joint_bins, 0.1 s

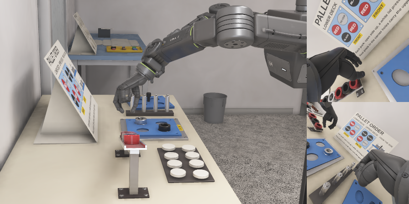R joints 109 70 -123 119 54 -28 56, 522 -222 127, 15 23 -96, 93 30 22, 0, tips 17 37 67, 14 40 105, 5 37 62, -8 34 56, -19 32 50. L joints 101 18 -117 83 63 -62 74, 631 75 101, 0 18 -98, -100 0 0, 21, tips 13 -23 104, 20 -56 106, 5 -56 105, -8 -34 55, -18 -33 50. Torso joints 723. Camera 706 1355 476, -12 -96 -26, -99 11 3

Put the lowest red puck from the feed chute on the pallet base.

128 128 128 128 128 128 128 0 128 128 128 128 128 128 128 128 128 128 128 128 128 128 128 127 132 126 126 125 129 122 66 128 128 128 128 128 128 128 128 128 128 128 128 128 128 128 128
